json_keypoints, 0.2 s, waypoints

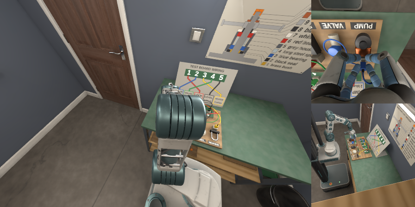R 416 241 77, 22 0 -98, 68 72 15, 24, tips 0 -21 157, 21 0 158, 0 22 158, -22 0 158. Base. Head 20 52. Camera 11 188 705, 58 21 -79, 33 -94 0
{"arm": {"points": [389.3, 241.0, 193.9, 400.5, 225.1, 73.4, 430.8, 256.9, 80.2], "thumb": [0.0, -21.2, 157.4], "index": [21.4, 0.0, 157.5], "middle": [0.0, 22.2, 157.6], "ring": [-22.1, 0.0, 157.7]}, "base": [0.0, 0.0, 0.000], "head": [0.341, 0.909]}

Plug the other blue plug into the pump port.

{"arm": {"points": [389.6, 239.7, 191.7, 404.2, 229.2, 72.2, 424.4, 250.5, 76.4], "thumb": [0.0, -21.3, 157.5], "index": [21.5, 0.0, 157.9], "middle": [0.0, 8.1, 151.1], "ring": [-6.0, 0.0, 150.6]}, "base": [-0.1, 0.0, 0.000], "head": [0.334, 0.905]}
